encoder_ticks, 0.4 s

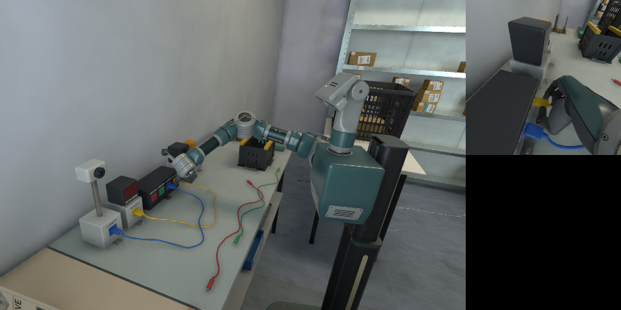R joints 102 18 -123 74 -107 96 -9, 664 -179 40, 45 -17 -88, -30 -95 3, 6, tips 16 32 106, 18 61 108, 7 45 63, -10 43 56, -22 41 51. Torso joints 657. Base. Camera 326 812 630, 9 -92 -39, -99 -12 5
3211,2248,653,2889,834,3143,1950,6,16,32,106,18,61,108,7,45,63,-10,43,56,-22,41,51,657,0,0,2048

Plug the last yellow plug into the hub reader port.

3208,2243,654,2876,834,3141,1944,11,17,28,107,17,65,109,7,45,63,-10,43,56,-22,42,51,657,0,0,2048
